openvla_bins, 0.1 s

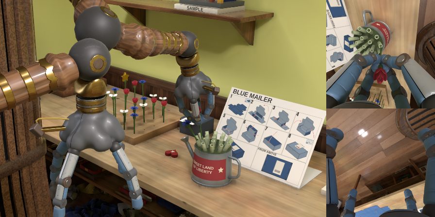R -149 170 968, -2 94 34, 49 -28 82, 195, tips 0 -110 179, 109 0 179, 0 109 179, -109 0 179. L 123 36 1545, 19 84 50, -8 53 -85, 0, tips 0 10 179, 10 0 179, 0 -10 179, -10 0 179. Camera 816, 2 -94 -34

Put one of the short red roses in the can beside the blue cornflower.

128 128 128 128 128 128 255 128 128 128 128 128 128 128 128 128 128 128 128 128 129 128 128 128 128 0 128 128 128 128 128 128 128 128 128 128 128 128
